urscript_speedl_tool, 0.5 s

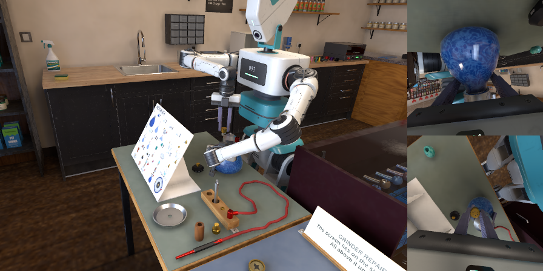R 115 500 1180, 1 100 0, 98 -1 -19, 28. L 150 589 1152, 37 28 89, -92 0 39, 87. Base. Camera 687, 1 42 91, 100 -3 0

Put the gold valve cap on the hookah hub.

speedl(in_tool([0.000, 0.000, -0.001, 0.00, 0.00, 2.04]), a=5) # right
rq_move(206) # right
speedl(in_tool([0.000, 0.000, 0.000, 0.00, 0.00, 0.00]), a=5) # left
rq_move(94) # left
set_base([0.000, 0.000, 0.000])
